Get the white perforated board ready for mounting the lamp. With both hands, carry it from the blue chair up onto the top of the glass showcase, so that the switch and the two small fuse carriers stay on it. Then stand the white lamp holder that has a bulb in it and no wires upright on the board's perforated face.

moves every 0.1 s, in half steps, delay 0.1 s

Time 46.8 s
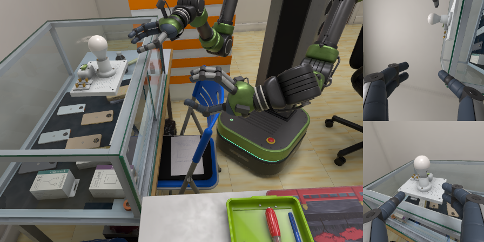C544 R461584428410526465463500593074t500454645i512545647m488545647e539632514 L502586364403478512478597501059t500539645i512462647m488462647e605618422

hold
hold
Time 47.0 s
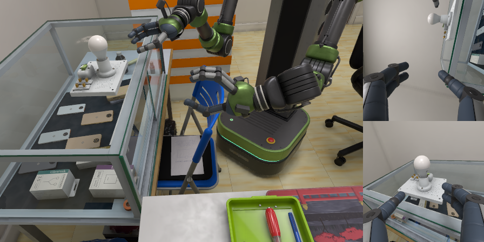C544 R461584428410526465463500593074t500454645i512545647m488545647e539632514 L502586364403478512478597501059t500539645i512462647m488462647e605618422

R500498500
hold
hold
R502498502
done
